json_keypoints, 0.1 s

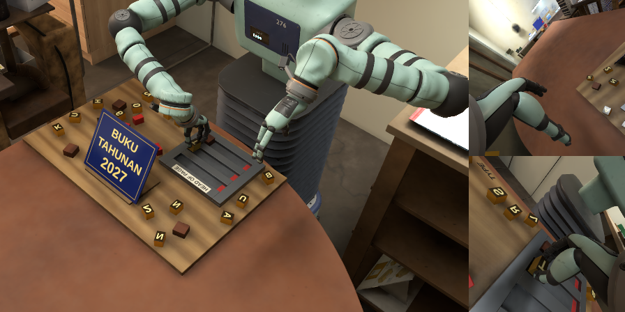R 381 -27 799, 10 5 -99, -99 3 -10, 25, tips 13 19 105, 17 56 106, 4 57 105. L 485 278 1070, 0 0 -100, -100 0 0, 81, tips 13 10 103, 18 -89 104, 3 -90 105. Base. Camera 1137 648 1771, -58 -41 -71, -64 76 9
{"right": {"points": [368.5, -33.4, 918.1, 403.1, -28.0, 801.2, 358.1, -26.6, 796.7], "thumb": [12.9, 19.1, 104.5], "index": [17.2, 56.3, 106.0], "middle": [3.5, 57.5, 105.1]}, "left": {"points": [485.2, 278.5, 1189.6, 434.6, 278.3, 1069.7, 535.2, 278.4, 1069.5], "thumb": [12.7, 10.3, 103.3], "index": [17.8, -89.0, 104.3], "middle": [3.4, -89.5, 105.2]}, "base": [0.0, 0.0, 0.000]}

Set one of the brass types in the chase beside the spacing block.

{"right": {"points": [367.6, -34.0, 915.2, 394.7, -28.3, 797.5, 364.6, -27.3, 794.5], "thumb": [14.4, 34.2, 100.6], "index": [16.9, 44.7, 102.8], "middle": [3.7, 53.1, 103.8]}, "left": {"points": [485.4, 279.0, 1189.8, 434.9, 278.9, 1069.9, 535.5, 279.0, 1069.7]}}
